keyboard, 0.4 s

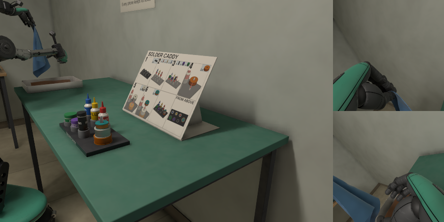R -693 127 1479, -85 30 44, 46 0 89, 46, tips 15 17 124, 21 77 125, 4 78 125, -13 78 122, -28 79 109. L -826 -58 1554, 23 80 55, -2 57 -82, 0, tips 15 -44 124, 23 -51 126, 6 -49 126, -13 -47 122, -27 -49 109. Base. Camera 334, 0 30 95, 100 0 0

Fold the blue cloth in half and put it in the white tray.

R> a13 r7 s2 e7 l1 L> d3 w4 q10
